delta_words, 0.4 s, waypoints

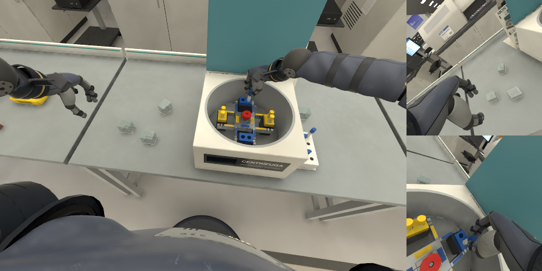R 183 474 490, -3 100 2, -39 -3 92, 7, tips 14 35 124, 24 56 126, 6 58 125, -10 43 56, -22 42 51. L -342 386 342, 0 100 0, -6 0 -100, 44, tips 15 -17 124, 24 -76 126, 7 -76 125, -10 -40 66, -21 -39 59. Base. Camera 665, 0 85 53, 100 0 0

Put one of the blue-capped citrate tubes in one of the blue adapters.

R down 11 near 1 close 7t500513496i498493498m500493497r500500500l500500500 L right 0 close 1t500500500i500500500m500501500r500500500l501500500
